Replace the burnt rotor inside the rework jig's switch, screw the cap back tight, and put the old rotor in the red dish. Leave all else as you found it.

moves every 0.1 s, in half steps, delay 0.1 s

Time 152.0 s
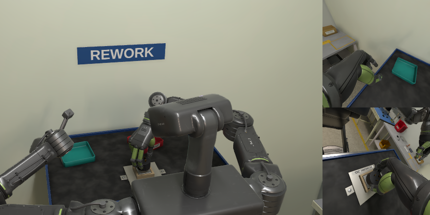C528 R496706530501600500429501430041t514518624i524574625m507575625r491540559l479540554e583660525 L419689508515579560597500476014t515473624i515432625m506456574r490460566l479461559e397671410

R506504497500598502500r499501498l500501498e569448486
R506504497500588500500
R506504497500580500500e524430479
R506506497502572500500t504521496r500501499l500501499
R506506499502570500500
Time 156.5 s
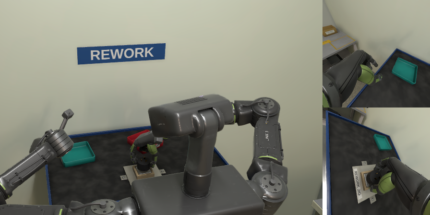C528 R496706529500600500403500526048t515515624i523579625m507578625r490540566l479539559e595649522 L418689508515579560597500476014t515473624i515432625m506456574r490460566l479461559e397670410

R504498500500422500500
R502498500500420502500
R502498500500416500500
R502498498500406500500m501500500
R502498498500396500500
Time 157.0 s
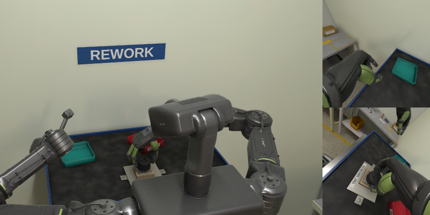C528 R496706530500600500409500458048t515515624i523579625m506579625r490540566l479539559e590661525 L418689508515579560597500476014t515473624i515432625m506456574r490460566l479461559e397670410

R502498500500394500500e403514500
R502498500500394500500
R502496500502394500500
R504498498502400500500
R504498498500418498500e417476473
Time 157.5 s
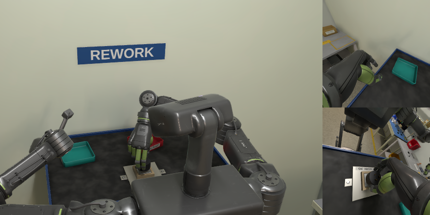C528 R496706529499600499494499400049t515515624i523579625m507579625r490540566l479539559e559665523 L418689508515579560597500476014t515473624i515432625m506456574r490460566l479461559e397670410

R504498500502442498500
R504496502504470500500
hold
hold
hold
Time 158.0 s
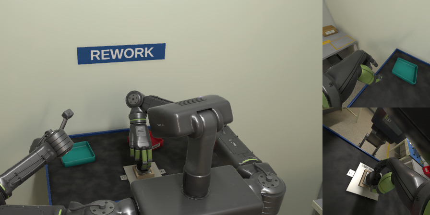C528 R496706530500600500522500402049t515515624i523579625m507579625r490540566l479539559e552662520 L418689508515579560597500476014t515473624i515432625m506456574r490460566l479461559e397671411

R502498498
hold
R502498498
hold
hold
R502500498500504500500t500505500i500495500m500495500
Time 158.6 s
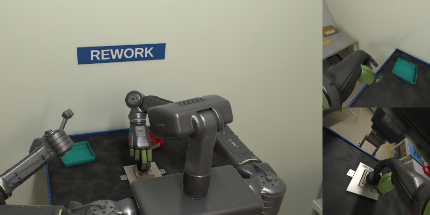C528 R496706530500600500521500402048t515515624i523579625m507579625r490540566l479539559e552662520 L418689508515579560597500476014t515473624i515432625m506456574r490460566l479461559e397671411

R502498498500506500500
R504498498t500505500m500495500
Rt500501500i501500500m500499500
Rt501509499i500497500m499496499r500500499l500500499
R504498498500502500500t502517497i499493499m499492497r500500497l501500497
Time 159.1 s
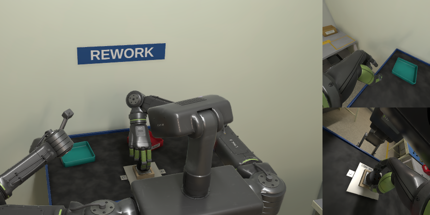C528 R495706529500600500519500402044t515516625i524576625m507576626r490540566l479539559e552662520 L418689508515579560597500476014t515473624i515432625m506456574r490460566l479461559e397671411

R504500498500516500500t502522496i499491499m499490497
R504504498500534500500m500490497r500500497e525502511
R504504498500566502500t502522495i499491498m500489497r500500497l501500498
R504504498500594502500l500500498e591502524
R504504498500606500500r500500497l500500498
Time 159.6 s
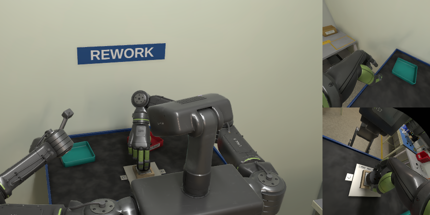C528 R495706530500600501482501402041t515518624i524574625m506574625r490540561l479539556e566663524 L418689508515579560597500476014t515473624i515432625m506456574r490460566l479461559e397670410

R504502498500608500500r500500497l500500498e610490508
R504504498500608502500
R504504498500608502500r500501498l500501498
R504504498500598500500e567450487
R504504498500586500500
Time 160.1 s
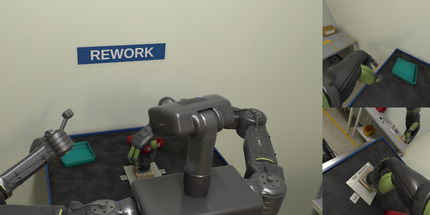C528 R495706530500600501407500463040t514519624i524574625m506575625r491540558l479540553e590655524 L419689508515579560597500476014t515473624i515432625m506456574r490460566l479461559e397670410

R504504498500580500500r499501499l500501499e524430479
R504504498500574500500
R506506497500570500500
R506506499500568500500r500501499l500501499
R506506497502570500500e475468491
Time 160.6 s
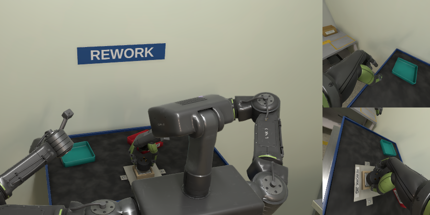C528 R495706530500600500403500526040t514519624i524574625m506575625r490541557l478541552e593640519 L418689508515579560597500476014t515473624i515432625m506456574r490460566l479461559e397670410

R506504497502574498500e473508507
R506504499500580498500
R504504500500592500500
R504504500502604500500
R504504500502610498500
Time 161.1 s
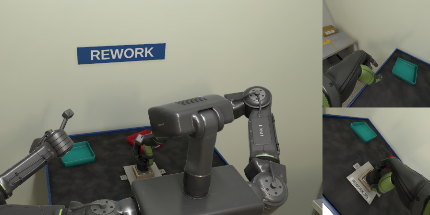C528 R495706529499600499446500584041t515519624i524575625m506575625r490542556l478542551e583636518 L419689508515579560597500476014t515473624i515432625m506456574r490460566l479461559e397670411

R504504500502610498500
R506504499502608498500t501520496i499490499r500501499e399498479
R506502499502608498500
R506502499502608498500
R504502498502608500500e432560499
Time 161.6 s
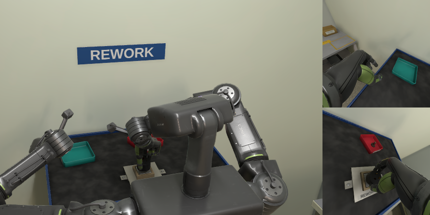C528 R495706529499600500552500585041t515519624i524574625m506575625r490543556l478542551e553636513 L418689508515579560597500476014t515473624i515432625m506456574r490460566l479461559e397670411

R504502498500610500500e443580508
R504502498500604498500e447548492
R504502498500584498500e456512481
R504500498500560500500e470500483
R504500498500530500500
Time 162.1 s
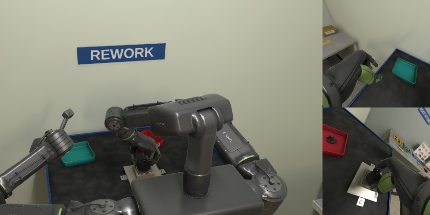C528 R495706530500600500599500512041t515518624i524574625m506575625r490543555l478542551e542645512 L418689508515579560597500476014t515473624i515432625m506456574r490460566l479461559e397670411

hold
hold
hold
R504500498500498500500t501514498i499494499m500493499
R504498498500490500500t500503500i500499500m500498500
R504498498500468500500t500498500i500502500m500501500e509504507
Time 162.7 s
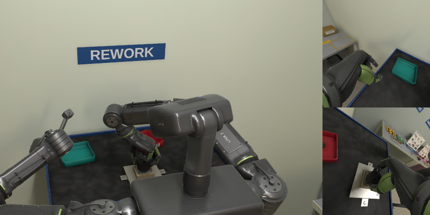C528 R495706530500600500600500506041t515518624i524574625m506575625r490543555l478542551e542645511 L418689508515579560597500476014t515473624i515432625m506456574r490460566l479461559e397670411

R504500498500444498500t499497500i500504500m500504500e520514516
R504500498500422498500e532506519
R502498500500404500500t499499500m500502500e544478513
R504496500500396500500r500499502l500499501e551446503
R506496497498396500500
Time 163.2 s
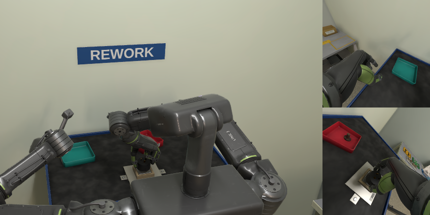C528 R495706530500600500574500568048t515515625i524578625m506578626r490543556l478542551e552640515 L418689508515579560597500476014t515473624i515432625m506456574r490460566l479461559e397670411

R504498498498396500500r500498506l501498505
R502500498498396500500t500501500r500499504l500499504
R502498498500396500500l500499503
R504498498500396500500r500500502l500500502e594512516
R504500498498396500500
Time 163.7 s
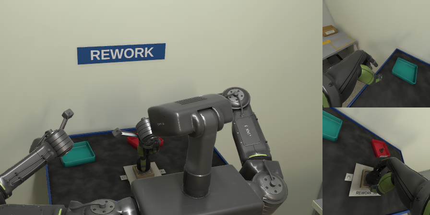C528 R495706529500600500483500599048t515515625i524578625m506578626r490541561l478540555e576639520 L418689508515579560597500476014t515473624i515432625m506456574r490460566l479461559e397670410

R504498498498398500500r500500502l501500502e587528509
R502498500498406500500r500500502
R502498498498414500500r500500502l500500502
R502498498498420502500r500500502l500500502
R502498498498424502500r500500502
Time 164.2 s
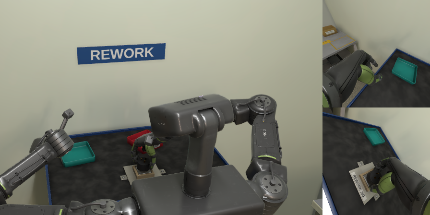C528 R496706529501600500412501548048t515515625i524579625m506579626r490541564l478539558e593648522 L418689508515579560597500476014t515473624i515432625m506456574r490460566l479461559e397670410

R502498500500424500500
R502498500500422500500
R502498500500420500500
R502498498500418502500
R504498498500408502500
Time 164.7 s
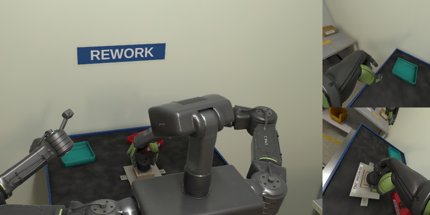C528 R496706530501600500401501485048t515515625i524578625m506578626r490541566l478539559e592658524 L418689508515579560597500476014t515473624i515432625m506456574r490460566l479461559e397670410

R504498500500398500500
R502498500500394500500e402518503
R500498498500394500500
R502498498502394500500e388494486
R504498500502398500500
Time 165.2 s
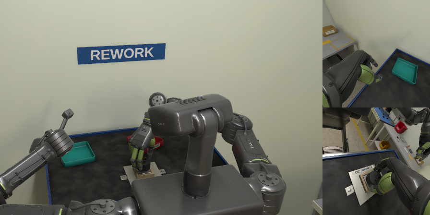C528 R495706529500600499463499407048t515515625i524578625m506578626r490541566l478539559e566666524 L418689508515579560597500476014t515473624i515432625m506456574r490460566l479461559e397670410

R504496500502414498500
R502496498502436498500e431478477
R504498500502466498500
R504498500502488500500
R504500500502498500500
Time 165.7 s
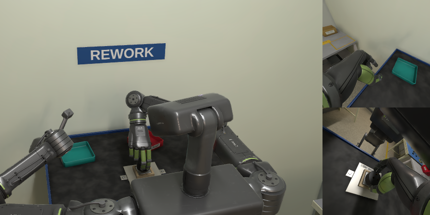C528 R495706529500600499520499402049t515515625i524578625m506578626r490541566l478539559e552662520 L418688508515579560597500476014t515473624i515432625m506456574r490460566l479461559e397670410

hold
hold
hold
R504498498500504500500t500505500i500495500m500495500
R504498498500506500500
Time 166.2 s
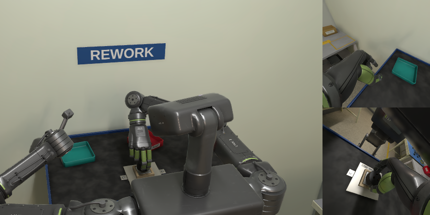C528 R495706529500600500520500402047t515515625i524578625m506577626r490541566l478539559e552663520 L418689508515579560597500476014t515473624i515432625m506456574r490460566l479461559e397670410

Rt501500500i500495500m500495500
Rt500501500i500499500m500499500
Rt501515498i499494499m500493498r500500499
R502500500500502500500t502530493i498488498m500488496r500500497l501500498
R504502500500516500500t504539487i498482495m499482493e512496503
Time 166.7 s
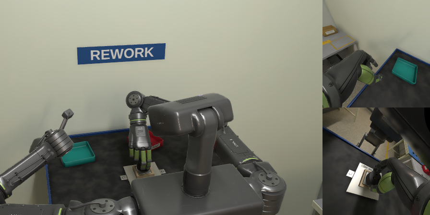C528 R495706529500600500518500402042t515517625i524574625m506574626r490541565l478539559e552663520 L418689508515579560597500476014t515473624i515432625m506456574r490460566l479461559e397670410

R504504498500534500500r500500497l501500497
R504504498502558500500t504538487i498480495m499481493r500500497
R504502498502576502500l500500498
R504502498500572502500i498482495r500500497l500500498e576502516
R504502498498556500500
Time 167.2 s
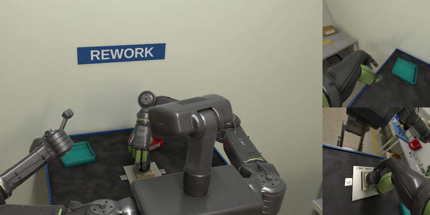C528 R496706530500600500466500406040t514518624i524573625m505573625r491541560l479540555e568663525 L419689508515579560597500476014t515473624i515432625m506456574r490460566l479461559e397670410

R502502498500532500500r499500497l500501498
hold
Rm500482494r500501498l500501498
hold
R504502498500508500500
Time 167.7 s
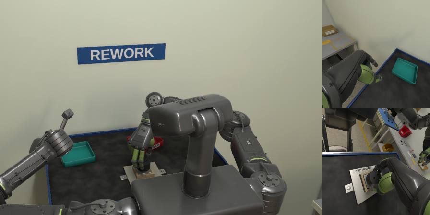C528 R495706530500600500453500412040t514518624i524573625m506573625r490541557l478541552e572663525 L418689508515579560597500476014t515473624i515432625m506456574r490460566l479461559e397670410

R504504498500544500500t504538487r499501499l500501499
R504504498500584500500e581486501
R504504498500600500500
R504504498500598500500
R504504498500564502500
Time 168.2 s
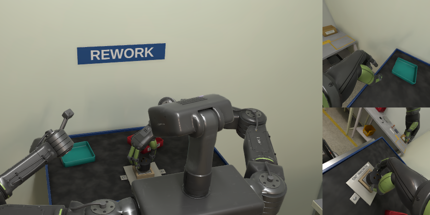C528 R495706530500600500411500454039t513518624i524573625m506574625r490542556l478542551e585660525 L419689508515579560597500476014t515473624i515432625m506456574r490460566l479461559e397670410

R504504498500524502500e516488496
hold
hold
R504504498500532498500e513464491
R506504497500564498500
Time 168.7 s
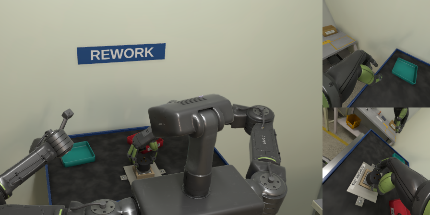C528 R495706530500600500403500475040t513518624i524572625m506574625r490542556l478542551e591656524 L418689508515579560597500476014t515473624i515432625m506456574r490460566l479461559e397670410

R506506497500574500500
R506506497500574500500t507538488m500481494r500501499e493426477
R506506499500572498500
R506506499500562498500e476454484
R506506497502538500500
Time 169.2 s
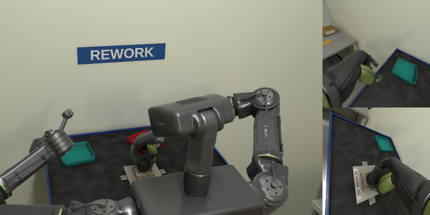C528 R495706530500600500410500544040t514519624i524573625m506574625r490543556l478542551e590635518 L418689508515579560597500476014t515473624i515432625m506456574r490460566l479461559e397670410

hold
hold
hold
R506506497498536498500e489520511
R506506497500572498500e469526515
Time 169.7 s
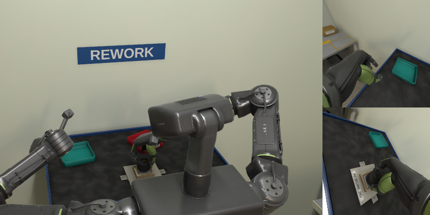C528 R495706530500600500415499553040t515519624i524573625m506574625r490543556l478542551e590634517 L418689508515579560597500476014t515473624i515432625m506456574r490460566l479461559e397670410

R506506497500590500500
R506506497500600500500
R506504497502582498500
R508504499502542498500
Rt515536488i496482496m498478493
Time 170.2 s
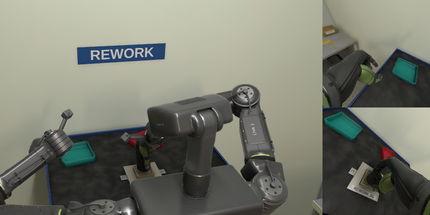C528 R494706529499600501473499596038t506520623i525572625m508576626r490543556l478542551e574635518 L418689508515579560597500476014t515473624i515432625m506456574r490460566l479461559e397670410

Rt518537488m497477492
hold
R512504499498496498500t510519496i498491498m498488497
R510504499498482498500t499500500i500499500m501500500e516502502
R510504499500476498500t498498500i500502500m501503500e520502502
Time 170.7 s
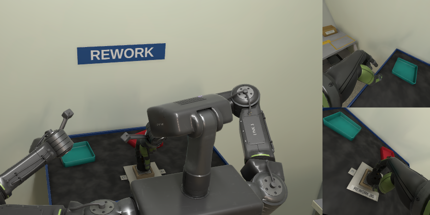C528 R495706529499600500466500594040t509519624i527573625m506576626r490543556l478542551e577635518 L418689508515579560597500476014t515473624i515432625m506456574r490460566l479461559e397670411

R508502499500478498500t497496500i499503500m502505500e516504502
R506500499500486498500t500490500i499509500m502510500r500499502l500499501
R504498498500494500500t505489500i499513499m500511499r501497503l500500503
R502486498t507492500i497512499m499505499r500498506l500499504
R502466498t506498500i498504500m498500500r500499504
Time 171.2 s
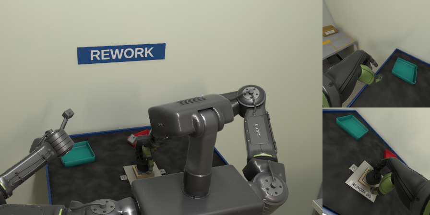C528 R496706529500600500456500590064t511508624i525587625m507587625r490540559l478541554e580635518 L419689508515579560597500476014t515473624i515432625m506456574r490460566l479461559e397670410

R508448495502500504500r500500503l501498505
R515436488507500507500t502501500i500497500r500500502l501498503
R526440477514500515500i500498500r500500502l501499503e538468480
R535454468520500520500r500500502
R540466461523500524500r500500502l500500502
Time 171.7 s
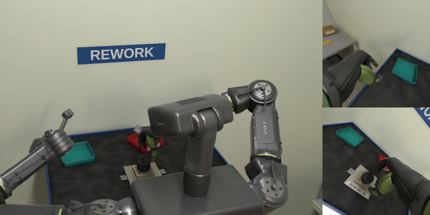C528 R500691525490599510456486589062t514508624i524585625m506585626r490540563l479539559e589628514 L418689508515579560597500476014t515473624i515432625m506456574r490460566l479461559e397670410

R540470461523500524500r500500502
R536474464523500524500r500500502
R535478468520500522500
R525484475516500514500
R513492489
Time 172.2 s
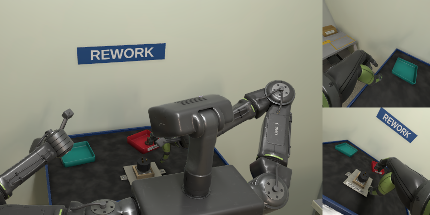C528 R508685517471591528462462584062t514508624i524585625m506585626r490540566l478539560e598628512 L418689508515579560597500476014t515473624i515432625m506456574r490460566l479461559e397670410

hold
R502498500500500500500
hold
hold
hold
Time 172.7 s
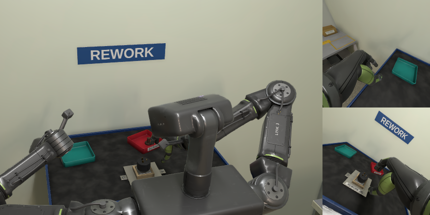C528 R508684517470591530462460583062t514508624i524585625m506585626r490540566l478539560e599628512 L418689508515579560597500476014t515473624i515432625m506456574r490460566l479461559e397670410

hold
hold
hold
hold
hold
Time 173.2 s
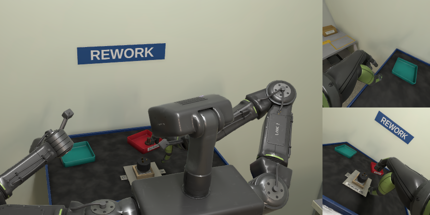C528 R508684517470591530462460583062t514508624i524585625m506585626r490540566l478539560e599628512 L418689508515579560597500476014t515473624i515432625m506456574r490460566l479461559e397670410

done
